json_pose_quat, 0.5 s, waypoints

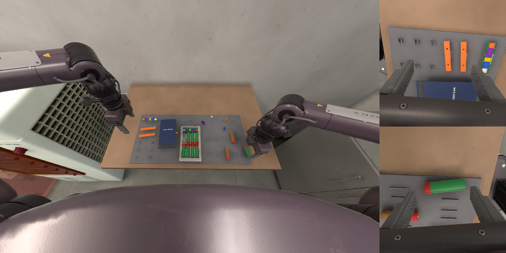R 356 -288 51, 0 0 -100, -99 -12 0, 76. L 433 269 158, 0 0 -100, 100 -2 0, 80. Base. Head 0 58. Camera 124 0 625, 53 0 -85, 0 -100 0
{"right": {"position": [0.356, -0.288, 0.051], "rotation": [0.001, 0.750, -0.662, 0.001], "gripper": 0.076}, "left": {"position": [0.433, 0.269, 0.158], "rotation": [0.000, -0.713, -0.701, 0.002], "gripper": 0.080}, "base": [0.000, 0.000, 0.000], "head": [-0.001, 1.012]}

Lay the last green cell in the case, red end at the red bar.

{"right": {"position": [0.352, -0.290, 0.033], "rotation": [0.001, 0.760, -0.650, 0.000]}, "left": {"rotation": [0.001, -0.710, -0.704, 0.000]}, "head": [0.003, 1.011]}
